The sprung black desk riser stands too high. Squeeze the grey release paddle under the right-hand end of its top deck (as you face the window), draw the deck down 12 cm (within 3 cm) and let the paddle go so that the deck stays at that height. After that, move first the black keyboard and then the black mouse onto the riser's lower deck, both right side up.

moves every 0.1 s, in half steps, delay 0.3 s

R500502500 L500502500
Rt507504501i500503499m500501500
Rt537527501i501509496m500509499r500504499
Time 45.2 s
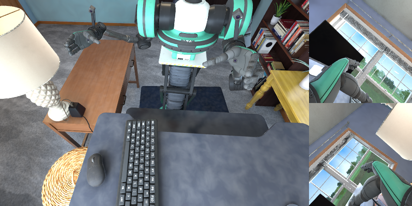C554 R423590388546485413411486456096t515488623i521606624m504606625r487607622l472604602e477651487 L541567321420498441443533575096t515512623i521394624m504394625r487393622l472396602e608650388

R501504502t558557487i503525486m500522495r499513495l497504497
Rt549581467i505530479m500538483r497528485l494509493
Rt509586453i504527478m500535479r496531480l490516486
Rt485560464r496521484l491516485
Rt481531481m501509491r498511489l494511489
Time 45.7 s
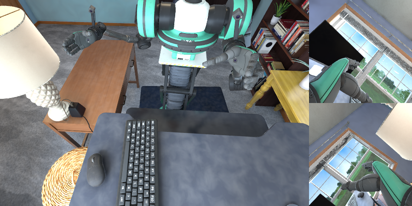C554 R423590388546485413411487456073t574541611i524627613m504631619r486622616l470607601e477651487 L541566321420498441443533575096t515512623i521394624m504394625r487393622l472396602e608650388

Rt488513491i501505494r499504495
Rt493505498i501505494l498503496
Ri501504496 Lt507496501i500497499m500499500
Lt537474501i501491496m500491499r500496499
Ri500503496l500501498 Lt557443487i503475486m500478495r499487495l497496497
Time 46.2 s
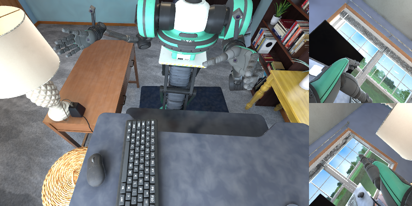C554 R423590388546485413411487456029t558603574i526640601m505653602r483645597l461622586e477651487 L541566321420497441443533575096t515512623i521394624m504394625r487393622l472396602e608650388

Rt501500500i500502497 Lt549419467i505470479m500461483r497472485l494491493
Ri500500499 Lt510413453i504473478m500465479r496470480l490484486
Lt486439464l491484485
Lm501492491r498490491l494489489
Rt498501500 Lt486490496i501495494r499495495
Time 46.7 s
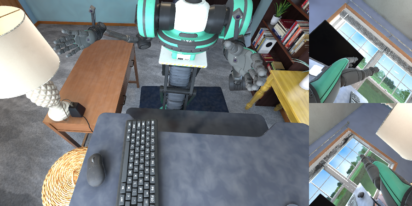C554 R423590388546485413411487456030t557603575i527644596m505653602r483645597l460621587e477651487 L541566321420497441443533575053t580429593i525365607m504355611r485366608l467389597e608650388

Lt492495498i501495494l498497496
R498510497498498497500 L506510499502500496500i501496496m500499500
R497520490497496490500t501500500 L512520497505500490500
R496538477493494476500 L524536493510498478500i500497496l500499498
R495556464487490463500 L536554486518498464500t501500500i500498497
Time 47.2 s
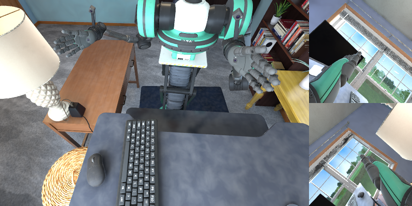C554 R423590388546484413411487455029t556604575i527643596m505653602r483645597l461621588e477651486 L541567321420499441444534575029t556396575i526358599m505347602r483355598l460378586e609650388

R493574450483486452500t499500500 L548570483525498452500i500500499
R493586441481484446500t498501500 L552578483527498444500t499500500e582448488
R493590439481482441500t498501500 L554582484528500441500e578444490
R493590439481480441500t500501500e503516466 L554584484528500441500e568444492
R493590439482478443500t499500500e493514469 L553586491531504442500
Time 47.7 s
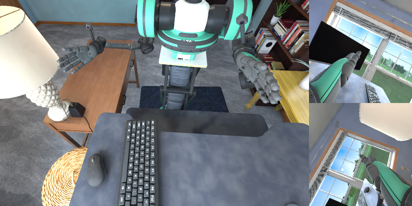C554 R421605378544457421416512446030t557603574i527643596m505653602r483645597l461621588e482657478 L551583318426536442455538581030t556396574i527357596m505347602r483355597l460379587e625644389

R493590439482478443500t501499500e496516458 L553584499532508444500
R495588438482478443500t499500500 L553584503530512445500
R497586437482476443500e488512453 L554586505531516446500
R502578433486480453500e481508460 L554588505533520450500
R509564434492486467500 L555588507534522452500
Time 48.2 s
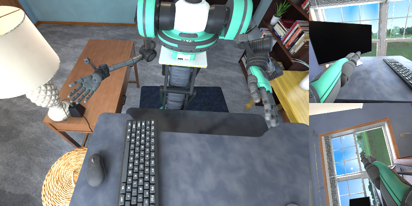C554 R418626362526425440443539427030t556604574i527643596m505653602r482645597l461621587e485662464 L566606317455581462479532592029t555396574i527357596m505347602r483355597l460379587e642632391

R511546444497492483500 L551584507533524454500
R510526462499496494500 L546578507531524458500
R507514480 L536562506523520468500
R503506493 L524542504515512479500
L514524503510506489500
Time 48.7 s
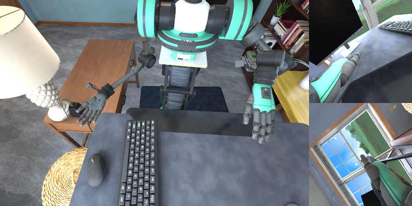C554 R419640347511415449464545418030t555604574i527643596m505653602r482645597l460621587e483664452 L581629320490599495508506600029t555396574i527357596m505347602r483355597l460379587e649624393

hold
hold
hold
hold
hold
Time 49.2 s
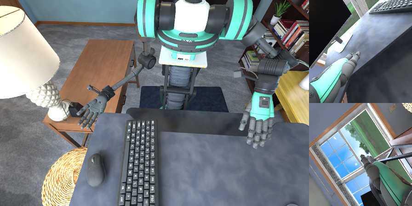C554 R420641347511415448464545418030t555604574i527643596m505653602r482645597l460622587e483664452 L585635321500600504514496599029t555396574i527357596m505347602r483355597l460378587e649623393

R498504501
R498506501 L500504500
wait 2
R501502497
R505502490
R512502477
R522502452e488502484
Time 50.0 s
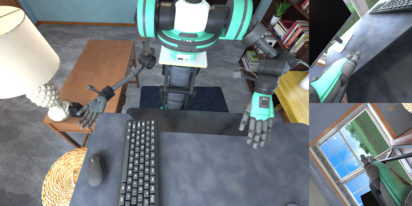C554 R420641347511415448464545418030t555604574i527643596m505653602r482645597l460622587e483664451 L585635321500600503514497599029t555396574i527357596m505347602r483355597l460378587e649623393

R532504429e489502469
R540502415e496500454
R542502410e492498449 L500504500
R537500415e491496450 L499514503
R528500427e495496452 L497526507
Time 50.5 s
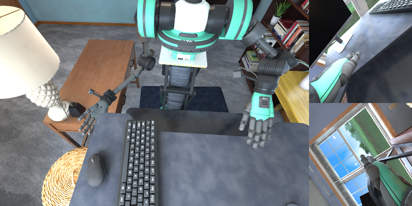C554 R425641335511415448464545418030t555604574i527643596m505653602r482645597l460622587e483664443 L585635321500600503514497599029t555396574i527357596m505347602r483355597l460378587e649623393

R521494445500500500500e494494459 L495540508
R514490461496500500500e493494469 L495548508
R509484480492500502500e493496481 L498544504
R503482498490500503500e495498491 L499538503
R501480506488500503500e495500499 L501536502m500501500
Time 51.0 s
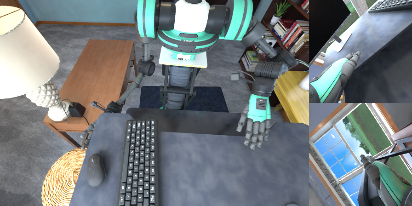C554 R433640316511415449463544418030t555604574i527643596m505653602r482645597l460622586e482663430 L585641322500600504514496599029t555396574i527357596m505347602r483355597l460378587e650624396

R500476504488500503500e493500497 L500540500m500502502
R500478500489500504500r502498503e496500493 L501544497506500499500i500501502m500504505
R501480497489500504500l500501499e499498491 L502546496i500501502m501504506r500503504
Rl501500500e499498491 Li501502503m501506507
Rr504495507 Li501504505m502507509
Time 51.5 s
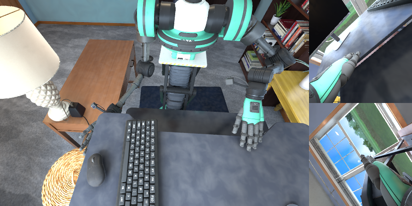C554 R434635317513411456463536415030t555604574i527643596m505653602r480649591l460623585e481663429 L584647322500600498514502599033t555396574i526355594m504341595r482352594l460378586e652625399

Rr505493509l502498502 L504532495i501506507m502508510
Rr506492510 L504532495i501506507m502509512r501505506
Rr506492510l503497503 Li502506507m502510512r501506507
Rr506492511l503497504 Li502506507m503510513r501506507
Rr506491511l503496504 L505534497i502506507m503511513r501508508
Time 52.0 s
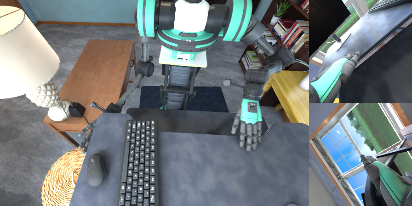C554 R434634317514411458463535414030t555604574i527643596m505653602r479650591l458626581e481663429 L584648322500600494514506599034t555396574i526353593m503341594r482351593l460378586e652625401

R500500493r507489512l503497503 L503544498i502507508m503511513r502508509
R502510492r507490512l503497503 L503558498m503513514
R502526492r507488513l503498501e498496485 L504576500i501507508m503514515
R500538493l502499500e496496486 L504590500r502508509
R500546493r506488512l502500499e499496482 L504598500m503517518r502509510
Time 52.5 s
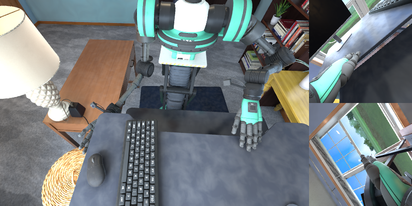C554 R434635317514411458463535414030t555604574i527643596m505653602r481647594l459624584e481663429 L584649322499600492514508599032t555396574i527355595m504342596r482354595l460377586e653625402

R501550490r506488511l501501497e500496481 L504600500i502508509r502510510
R501550490l501502496e498494480 L504602500i502509509m503518519r502510510l500499498
R502550492r505488511l500502495e495494480 L504602500m503517518r502510510
R500548493496500500500r505488512l500503495 L505602501i502508509m504518518r502510510
R500548493l499503494 L504602502m504519518r502510510
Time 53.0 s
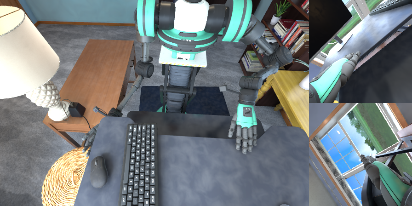C554 R434647317514410459462534414030t555604574i527643596m505653602r483646596l461623586e480662425 L584660321499599489514511598032t555396574i526355596m503343597r482354596l460377586e653628405

R502540492l499503494 L504592502i502508508m504519519l499498498
R502528492l499503494 L504582502m504520519r502510510
R502512492r505485515l499503494 L505566504l499498497
Rl499503494 Li502505505r502508508
Rl499503494 Lm504519517l501500500
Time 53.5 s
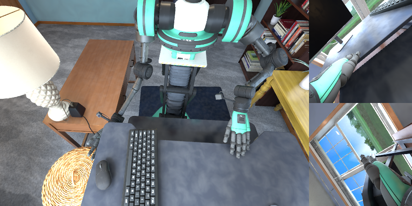C554 R434659317514410458463534414030t555604574i527643596m505653602r482648593l460626582e478660421 L584672321499599489514511598030t555396574i526358598m504345600r482356598l460377586e651632407

Rr507481520l500502494 Ll500501501
Rr508479521l500502495 Li502503503r502506506l500501501
R502488492l500501495 L504538507r502505506
Rr508480520l500499501 Li501502502r502505505
Rr508479521l501495506 Li501501501r502505505
